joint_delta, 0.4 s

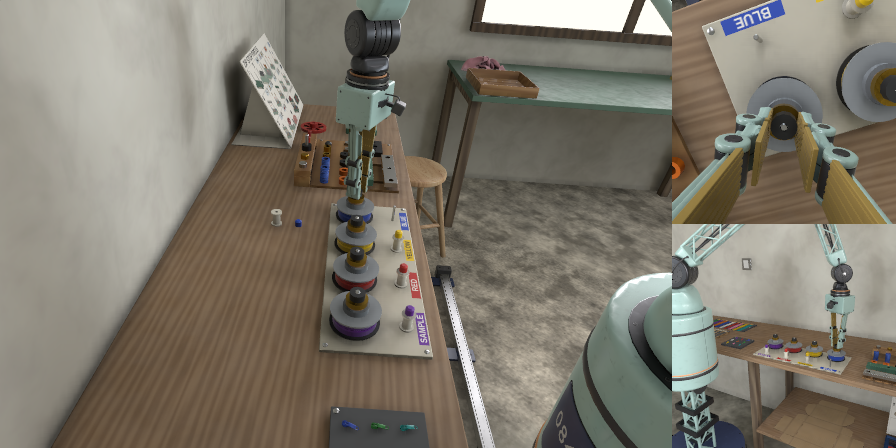R joints 61 48 109 0 22 146, 387 -644 100, 0 0 -100, 44 90 0, 26. Torso joints 228. Base. Camera 435 312 610, 0 -84 -55, -100 -4 6

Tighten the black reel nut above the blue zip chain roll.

R501501497508505710510 B500500500
